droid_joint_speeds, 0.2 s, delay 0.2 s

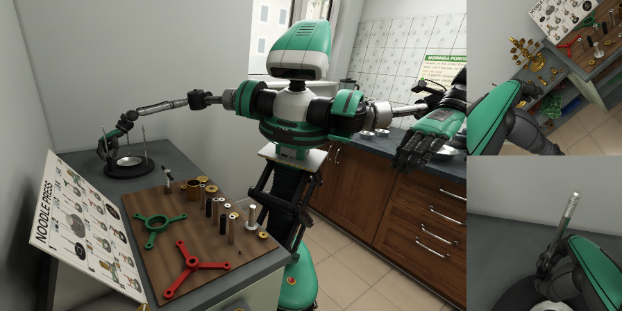R joints 25 84 -26 65 101 -37 19, 516 -654 86, 26 31 -91, 77 -64 1, 15, tips 14 32 124, 25 62 125, 6 62 125, -10 43 56, -22 42 51. L joints 79 123 -48 121 128 -72 -25, 322 411 321, 1 0 -100, -87 50 -1, 96, tips 15 12 123, 21 -106 124, 4 -106 125, -13 -107 122, -28 -104 102. Torso joints 234. Base. Camera 1003 339 539, -77 -51 -39, -57 82 5

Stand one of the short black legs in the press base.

[0.00, 0.00, 0.00, 0.00, 0.00, 0.00, 0.00, 0.71, 0.005, -0.018, 0.000, -0.001, 0.018, 0.000, 0.000, 0.019, 0.000, 0.001, -0.004, 0.015, 0.003, -0.009, 0.023, 0.00, 0.00, 0.00, 0.00, 0.00, 0.00, 0.00, 0.00, 0.000, 0.000, 0.000, 0.000, 0.000, 0.000, 0.000, 0.000, 0.000, 0.000, 0.000, 0.000, 0.000, 0.000, 0.000, 0.000, 0.000, 0.000, 0.00]
